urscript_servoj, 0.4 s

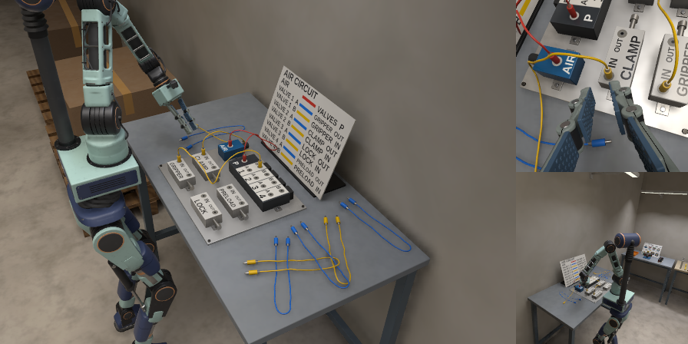R joints -64 20 -21 133 -43 48 138, 360 93 137, 30 -54 -79, -87 -49 0, 23. Torso joints 412. Base. Camera -188 -1448 1161, 38 70 -61, 88 -48 1
servoj([-1.1087, 0.3486, -0.3598, 2.3158, -0.7424, 0.8293, 2.4153])
rq_move(213)
set_torso([0.412])
set_base([0.000, 0.000, 0.0000])

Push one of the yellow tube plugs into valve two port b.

servoj([-0.7561, 0.3166, -0.2755, 1.9501, -0.2135, 0.9236, 1.7609])
rq_move(203)
set_base([0.000, 0.000, -0.0001])
